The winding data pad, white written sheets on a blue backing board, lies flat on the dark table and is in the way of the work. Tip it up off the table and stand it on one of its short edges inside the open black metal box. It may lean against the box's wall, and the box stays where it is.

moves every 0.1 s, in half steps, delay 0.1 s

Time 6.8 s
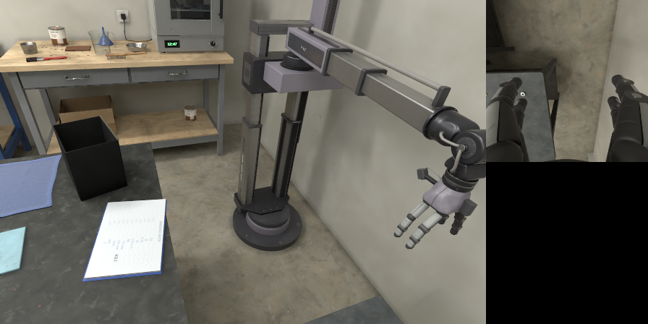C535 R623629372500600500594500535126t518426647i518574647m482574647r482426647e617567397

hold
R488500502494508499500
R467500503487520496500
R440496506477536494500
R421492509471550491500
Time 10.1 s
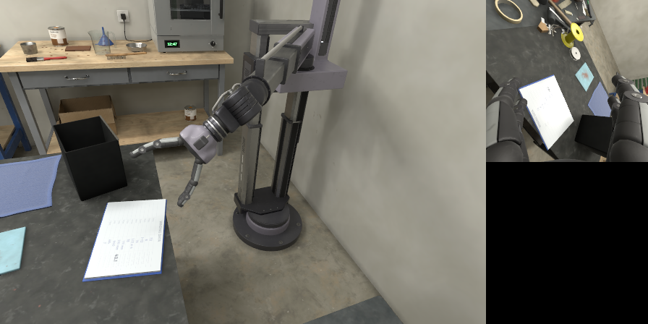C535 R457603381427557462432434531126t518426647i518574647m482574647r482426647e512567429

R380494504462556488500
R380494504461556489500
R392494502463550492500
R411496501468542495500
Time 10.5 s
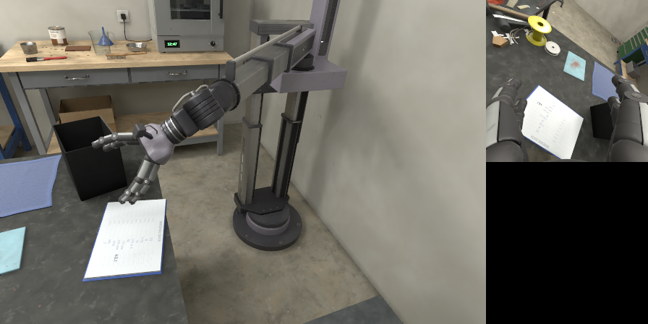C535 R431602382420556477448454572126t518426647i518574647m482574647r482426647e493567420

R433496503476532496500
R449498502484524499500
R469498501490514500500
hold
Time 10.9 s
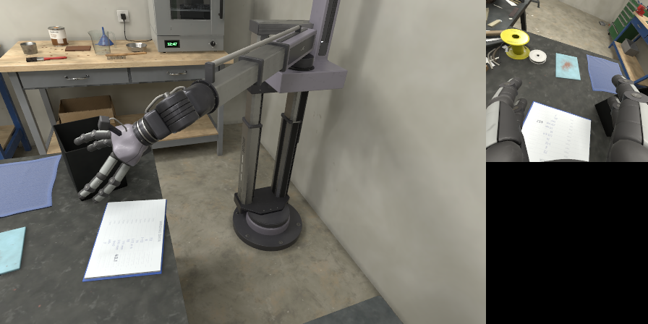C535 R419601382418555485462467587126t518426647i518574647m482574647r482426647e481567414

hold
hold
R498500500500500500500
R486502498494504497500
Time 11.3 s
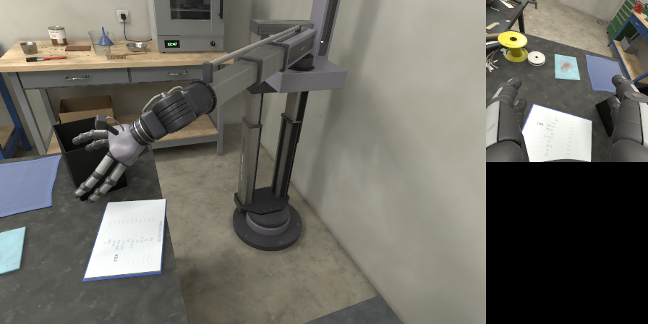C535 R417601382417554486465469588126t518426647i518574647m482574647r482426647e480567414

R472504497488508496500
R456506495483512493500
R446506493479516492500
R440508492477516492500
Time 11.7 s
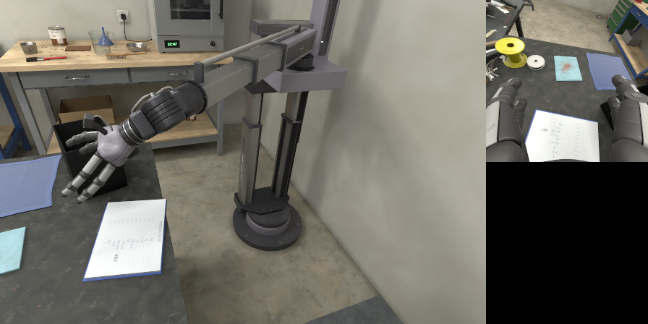C535 R411602382418556487470478593126t518426647i518574647m482574647r482426647e474567413

R438508494477516492500
R448506495479514492500
R458504497483514495500
R472504495488510496500
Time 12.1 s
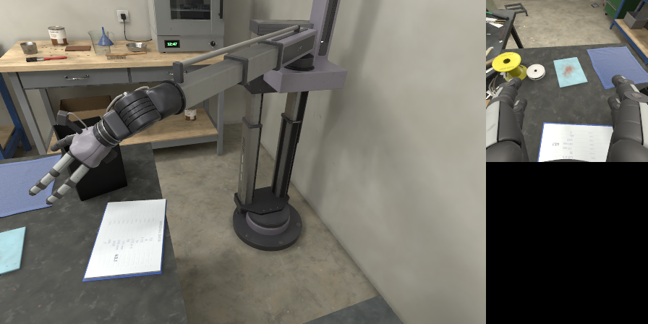C535 R400603381420558487479493597126t518426647i518574647m482574647r482426647e462567411

R480502497492506497500
hold
R496500501
R500500500500500500500
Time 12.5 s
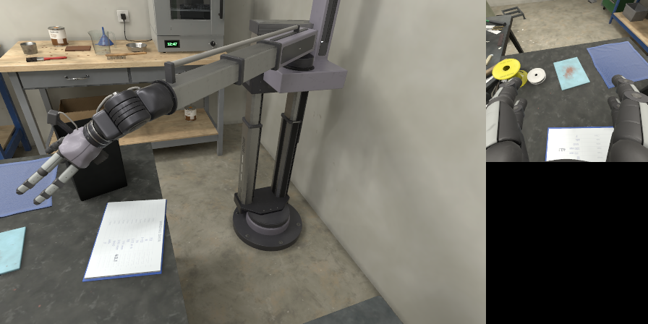C535 R396604380420559487484500599126t518426647i518574647m482574647r482426647e458567410

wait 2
R500504500
R500514500e500514500
R500524500e500524500
R500532500e500532500
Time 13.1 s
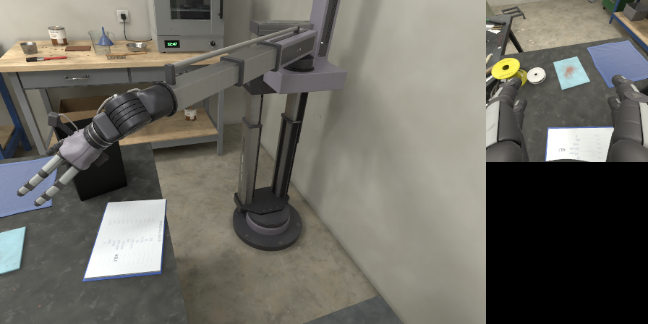C535 R396606380420559487484500599126t518426647i518574647m482574647r482426647e458569410

R500542500e498538500
R500550500e498544500
R500558500e496546499
R500558500e494546499
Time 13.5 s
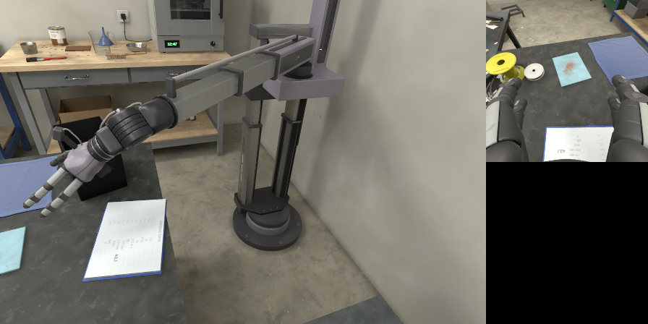C535 R396615380421560487484500599126t518426647i518574647m482574647r482426647e458577410

R500554500e498546500
R500554500e498546500
R500552500e500546500
R500552500e500546500
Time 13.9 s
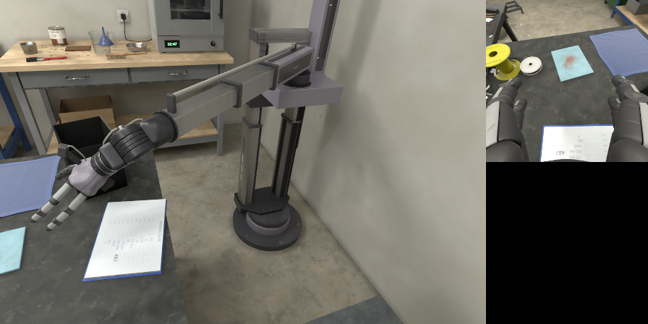C535 R396625380421561487484500599126t518426647i518574647m482574647r482426647e457587409

R500554500e498546500
R500556500e498546500
R500554500e498546500
R500552500e500546500
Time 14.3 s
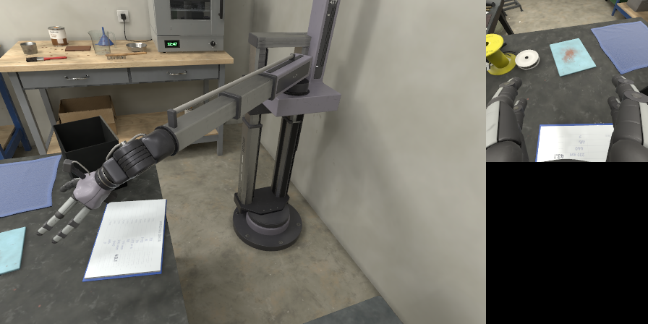C535 R396635380422561487484500599126t518426647i518574647m482574647r482426647e457597409

R500552500e500546500
R500552500e500546500
R500554500e500546500
R500552500e500546500
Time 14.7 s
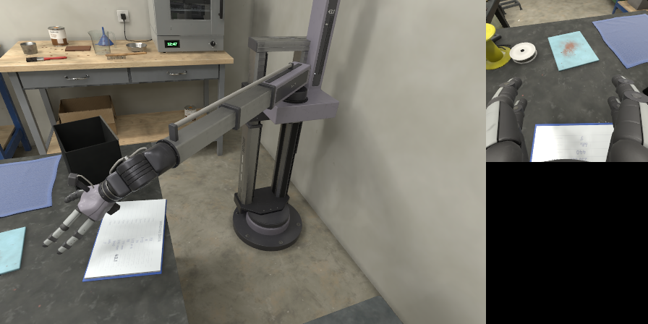C535 R396645380422561487484500599126t518426647i518574647m482574647r482426647e457607409

R500552500e500546500
R500554500e500546500
R500554500e500546500
R500554500e500546500
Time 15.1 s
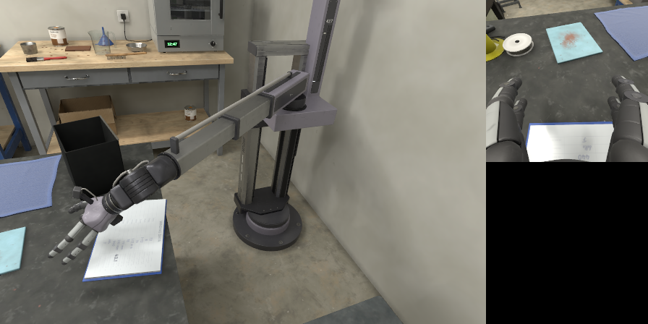C535 R396655380422561487484500599126t518426647i518574647m482574647r482426647e457617409

R500552500e500546500
R500548500e502546500
R500538500e506544501
R500528500e504532501
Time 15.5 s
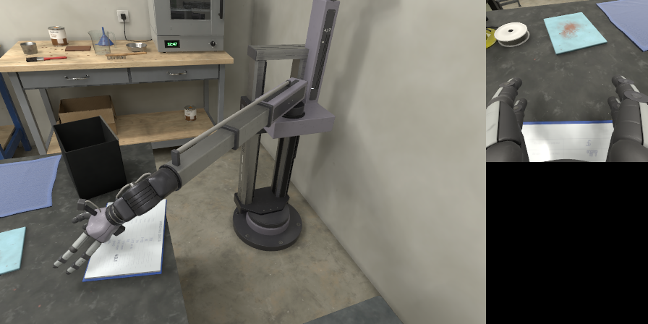C535 R396665380421560487484500599126t518426647i518574647m482574647r482426647e457627409

R500514500e502516500
hold
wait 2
R500504500500500498500
R500508500499500496500
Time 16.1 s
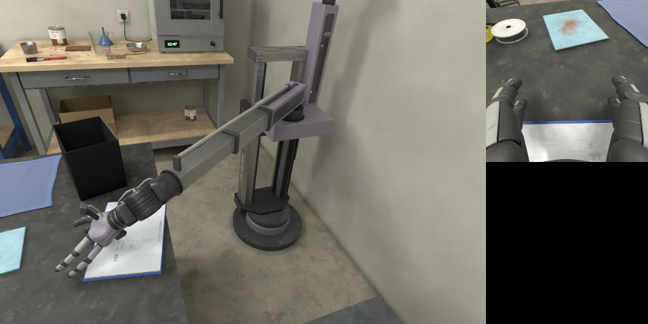C535 R396667380420559487484500599126t518426647i518574647m482574647r482426647e458631410

R500508500499500494500
R500508500
R500506500501500496500
R498506500501500496500
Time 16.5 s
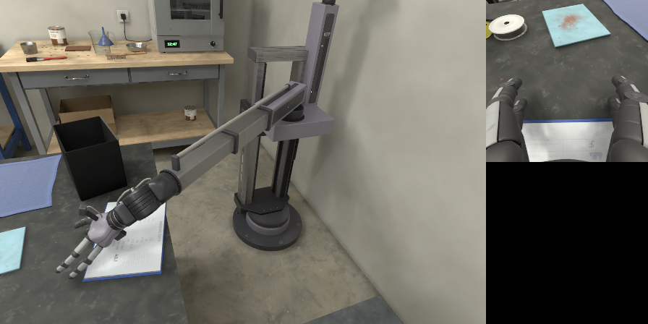C535 R396669380422562487484501599126t518426647i518574647m482574647r482426647e457631410

R498508500501500496500
R500508500501500496500
R500506500501500496500
R500506500501500496500
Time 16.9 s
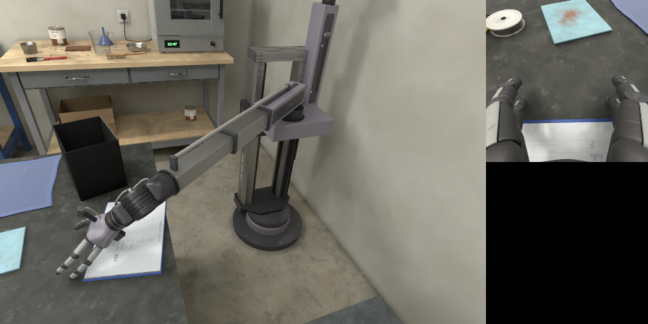C535 R396670380424564487484501599126t518426647i518574647m482574647r482426647e455631409

R498508500501500496500
R500500500500500500500
hold
hold
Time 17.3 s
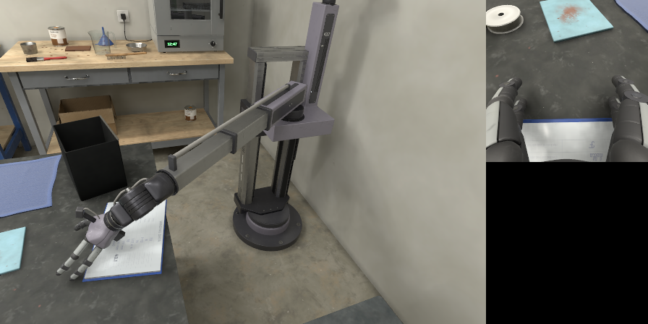C535 R396671380425565488484500599126t518426647i518574647m482574647r482426647e455631409

hold
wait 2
R502496500500500502500
R508494501499500504500
R518496503
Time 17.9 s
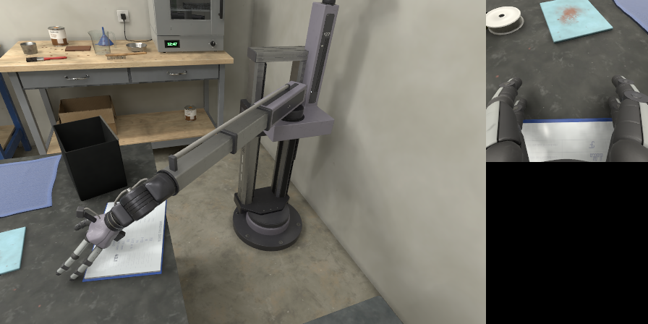C535 R396671380425564488484500599126t518426647i518574647m482574647r482426647e455631409

R526498504
R532500503500496500500
R538500500500492500500
R549500498500486500500
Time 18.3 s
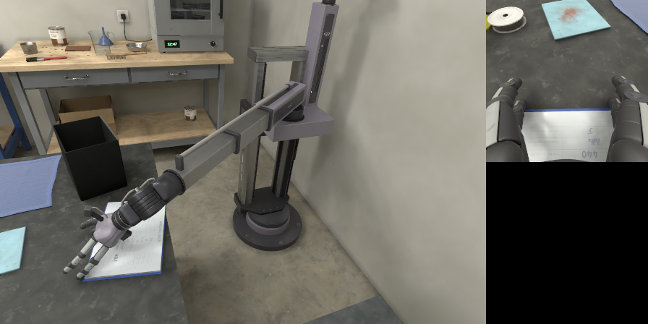C535 R400670381424564487483500599126t518426647i518574647m482574647r482426647e460631411

R558502495500482500500
R555502497500482500500
R547502498500484500500
R535502500500488500500
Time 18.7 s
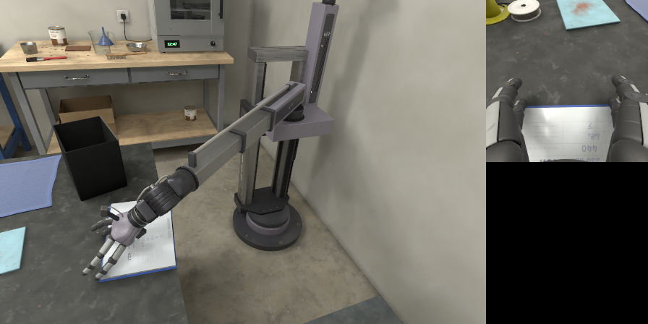C535 R411670380426564478472500596126t518426647i518574647m482574647r482426647e469631415

R526502500500492500500
R514502500500496500500
hold
hold
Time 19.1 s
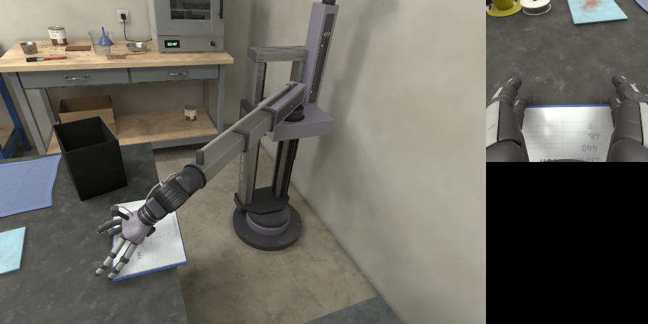C535 R416670380427564474466500594126t518426647i518574647m482574647r482426647e473631418

hold
R506502499500498500500t500505500i500495500m500494500r500505500
R512502498500496500500t500511500i500489500m500489500r500511500
R522502500500494500500t500511500i500489500m500488500r500512500
R526502502500492500500t500509500i500489500m500488500r500512500
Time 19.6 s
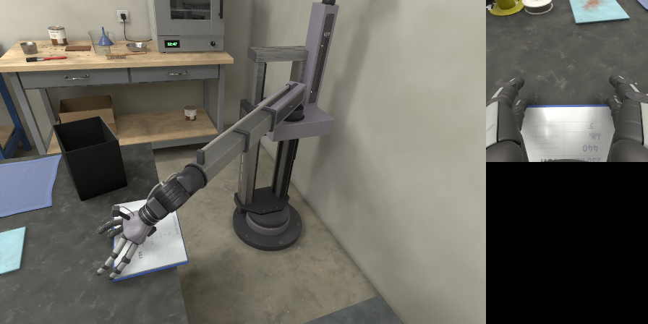C535 R417670379428564473465500594120t518432647i518568647m482569647r482431647e474631418

R526502502500492500500t500506499i500489499m500487500r500512500
R524502502502492500500t500505499i500489499m500487500r500513500
R518502501t500505500i500489500m500487501r500513501
R514500502500496500500t500506500i500487500m500486500r500514500
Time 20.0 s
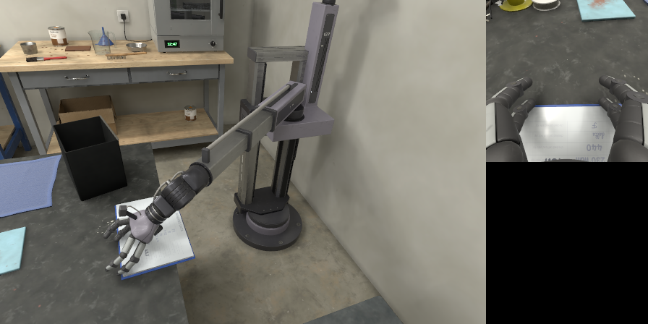C535 R422670380429564469460500591094t518443646i518553646m482556646r482442646e477631421

R510492500501494506500t500507500i500487500m500487500r500513500
R512482498504492515500t500508500i500490500m500488500r500513500
R517472495510488524500t500508500i500495500m500494500r500512500
R526466492515484529500t500508500i500497500m500495500r500505500
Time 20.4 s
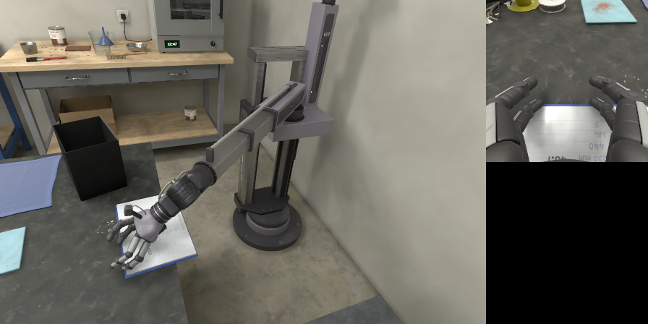C535 R425668379428561467456497590072t518451646i518539646m482542646r482456646e481631422

R545464487525478535500t500508500m500496500r500505500
R559466486533476536500t500500501m500499500r500501500
R567472485539476535500t500507500i500488499m500488499r500513499
R569478485541476531500t500502500i500499500m500499500r500501500
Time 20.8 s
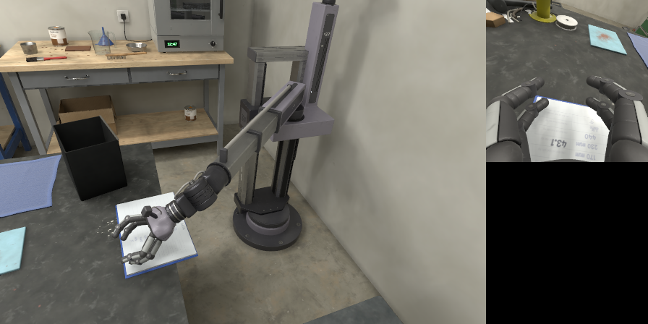C535 R433661377420549465447472580061t518459647i518536646m482537646r482463646e492631422

R574484484544476530500i500501500m500499500r500501500
R578486485544476528500t500501500i500505501m500504501r500496501
R580490481544476526500t500502500i500503500
R580492481547478524500r500498500
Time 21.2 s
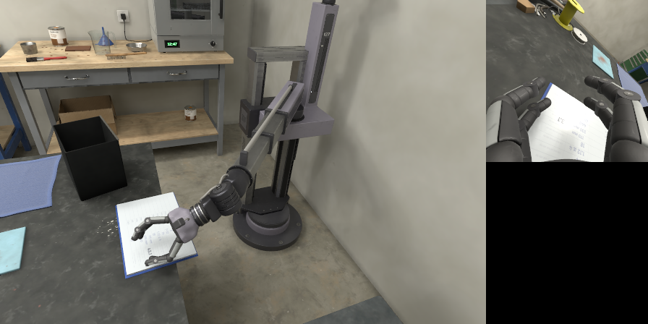C535 R448657374417542465445438556056t518462647i518534647m482534646r482466646e508631419

R584496480549478522500
R586500480549478520500
R582506481550478516500
R572516482549480510500
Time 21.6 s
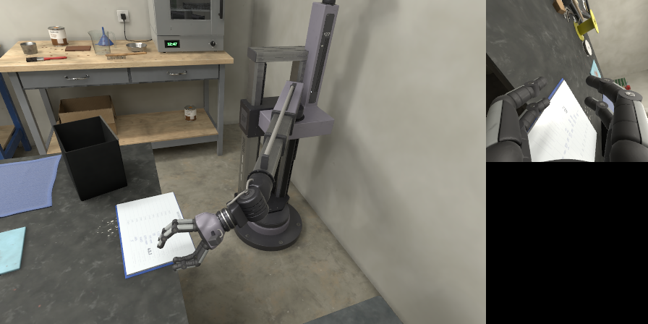C535 R466656370416541465450416522056t518464647i518536646m482536647r482464646e524631416

R551524484542482503500
R530528491535484498500
R513528496526488492500
R504524499517494493500
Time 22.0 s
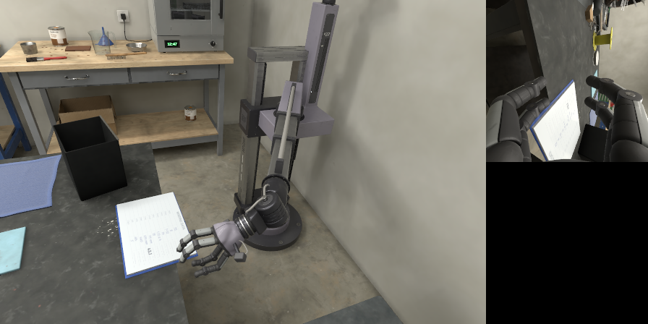C535 R477660367418548468453412489056t518464647i518536646m482536647r482464646e533631411

R500514500509498493500
R500506500
hold
hold
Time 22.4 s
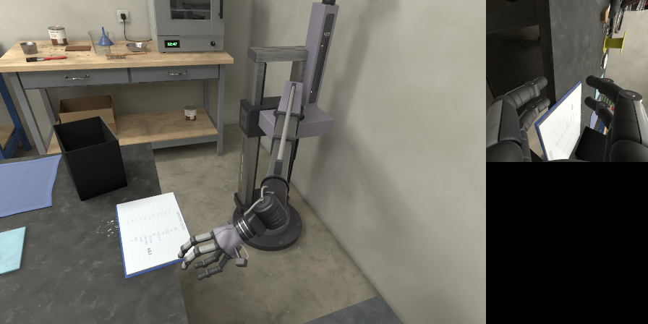C535 R478664367421553469451415480056t518464647i518536646m482536647r482464646e532631410

R500504500
R500518500e500518502
R500536500e498534502
R500548500e498546502
R500550500e498548502
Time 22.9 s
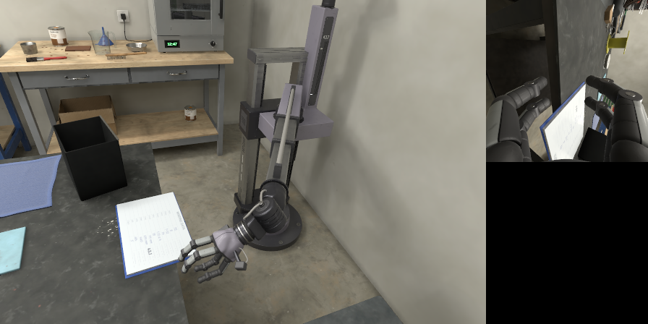C535 R478669367421554470450416480056t518464647i518536646m482536647r482464646e532634410

R500542500e500544502
R500526500e500528502
Re500510502
hold
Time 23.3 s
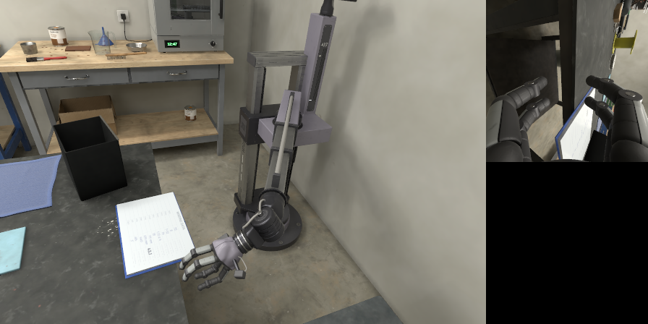C535 R478676367421553469450415480056t518464647i518536646m482536647r482464646e532643410

hold
hold
R491500517t500503500i500497500m500497500r500503500
R482500534t500505500i500495500m500495500r500505500
R475500551t500505500m500495500
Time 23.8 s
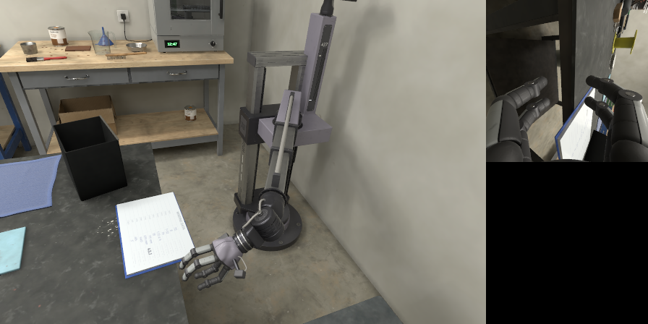C535 R478676367421553469450416480056t518464647i518536646m482536647r482464646e531643411

R475500555t500505500i500495500m500494500r500505500
R470500558t500505500i500495500m500494500r500505500
R470500558t500505500i500495500m500494500r500505500
R475500551t500505500i500495500m500494500r500505500
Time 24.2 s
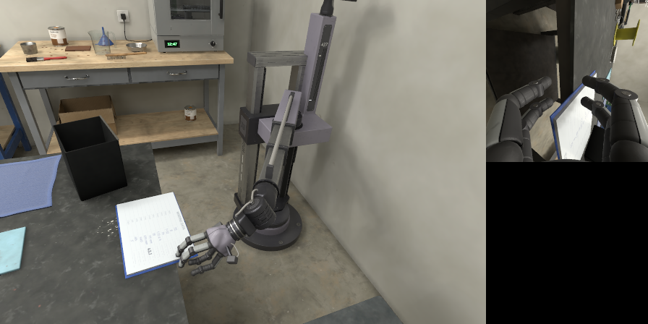C535 R472676378421553469450416480042t518471647i518529646m482528647r482470647e527643422

R481500539t500505500i500495500m500494500r500505500
R486500526t500505500i500495500m500494500r500505500
R491500517498500502500t500505500i500495500m500494500r500505500
R496500510t500505500i500495500m500494500r500505500
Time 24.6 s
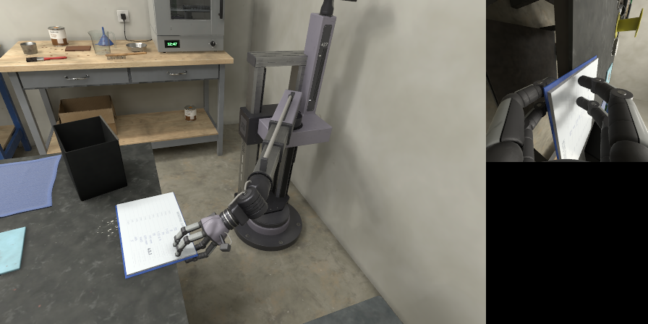C535 R468676387421554469450416480029t518478647i518523646m482521647r482476647e523643430

R499500504500500500500t500505500i500495500m500494500r500505500
Rt500505500i500495500m500494500r500505500
Rt500505500i500495500m500494500r500505500
Rt500505500i500495500m500499499r500505500
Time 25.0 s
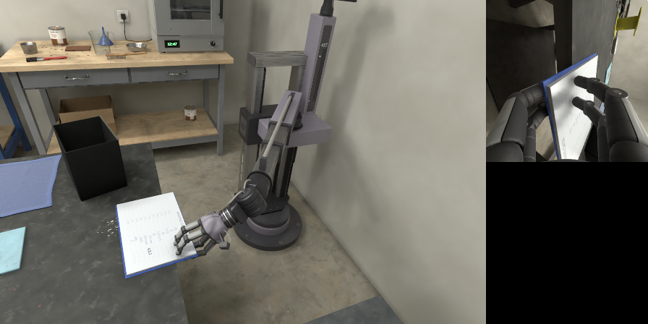C535 R467676388421553469451415481019t518483647i518518646m482515647r482482647e523643432

Rt500500499i500495500r500505500
Ri500499500r500505500
Ri500501500r500505500
Ri500498499r500501499
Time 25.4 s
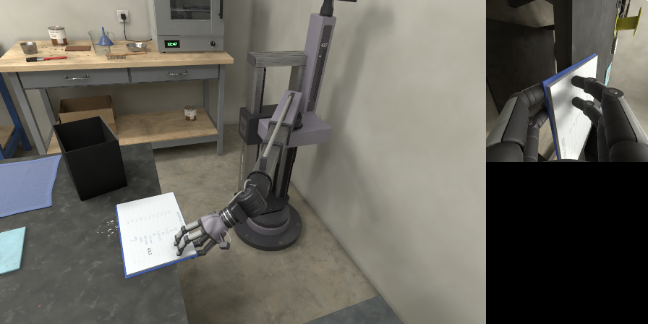C535 R467676388421553469451415481013t518485646i518514647m482515647r482488647e523643432

Rt500510496i500483493m500485494r500514493
Rt500520491i500470485m500471485r500527484
Rt500525487i500463477m500464478r500536477
Rt500523488
R500500500
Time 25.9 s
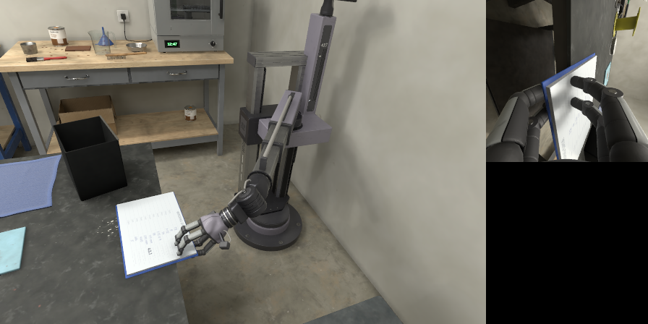C535 R467675388420552469452415481008t518489645i518513646m482513646r482490646e523643432

R500496500i500463477e496488497
R500488500r500534478e496480497
R500482500e496474497
R500474500e496468497
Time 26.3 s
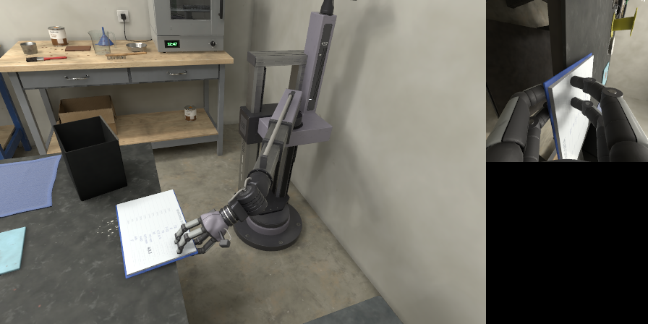C535 R467673388420552469452414481006t518490645i518512646m482512646r482491646e523641432

R500466500e498460498
R500458500e500456498
R500450500e502454500
R502442500e504452501
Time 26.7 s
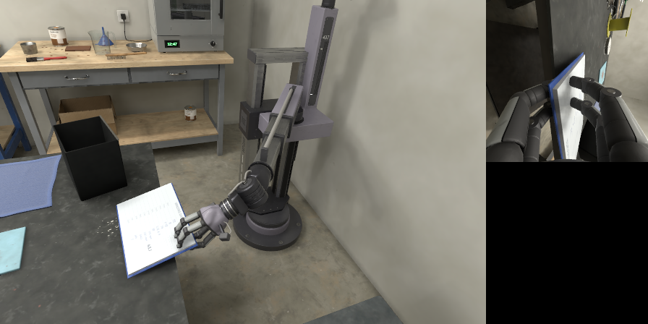C535 R467666388421553469451415481003t518491644i518510646m482511645r482492645e523633432

R502440500e506454501
R502446500e502454500
R500448500t500518491m500466478r500531480e500454498
R500444500e502454498
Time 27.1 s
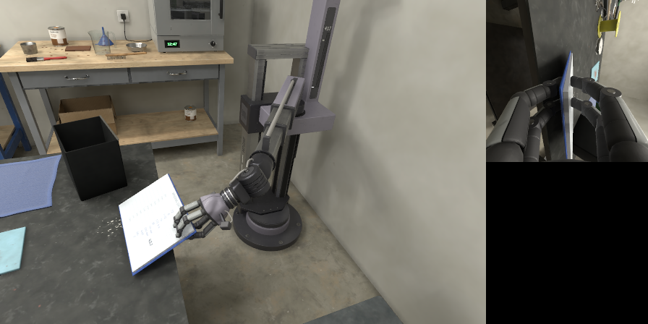C535 R467655388420552468452414481002t518492643i518511646m482511646r482493644e523623432

R500444500e502454498
R502446500t500516492i500464476r500532480e502454498
R500446500e502454498
R500446500i500463474r500531480e502454498
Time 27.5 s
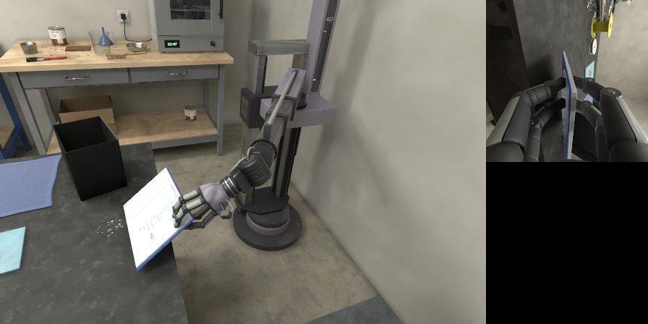C535 R467645388420552468452414482002t518494643i518512647m482510646r482492644e523613432

R500446502504500499500t500514493i500463475m500466477r500531481e502454498
R502444502e504454501
R502442500e504454501
R500446500e502454498
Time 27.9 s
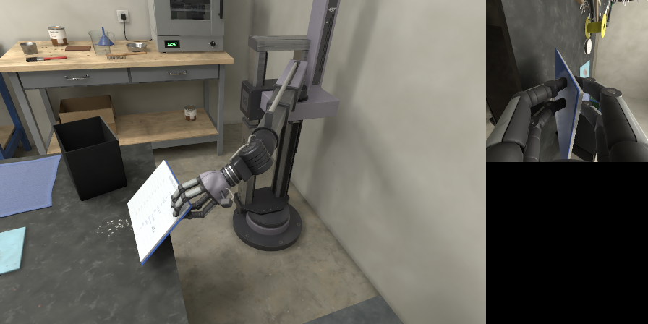C535 R467635388420552468452414481001t519495642i518512647m482510646r482492644e523603432

R500446500t500512494e500454498
R500446502e502454500
R502444500e504454501
R500444500e502454498
